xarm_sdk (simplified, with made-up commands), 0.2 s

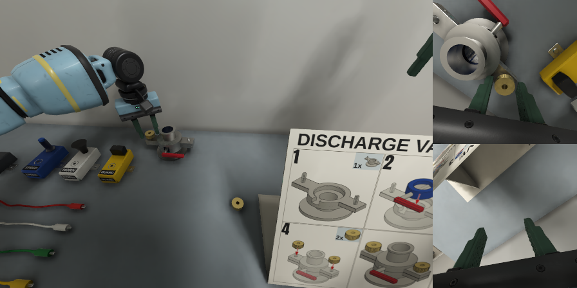R 537 -366 315, 0 0 -100, 44 90 0, 60. L 631 247 76, 1 -1 -100, -48 88 -2, 37. Base. Camera 219 5 423, 73 4 -69, 6 -100 0
right.set_servo_cartesian([536.5, -365.9, 315.4, 179.9, 0.1, 153.6])
right.set_gripper_position(462)
left.set_servo_cartesian([631.0, 247.3, 76.3, -179.0, 0.0, -151.6])
left.set_gripper_position(282)
base.move(0.0, 0.0, 0.0)

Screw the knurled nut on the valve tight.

right.set_servo_cartesian([536.4, -366.0, 315.8, 179.9, 0.1, 153.6])
left.set_servo_cartesian([630.8, 247.3, 76.6, -179.2, -0.5, -125.9])
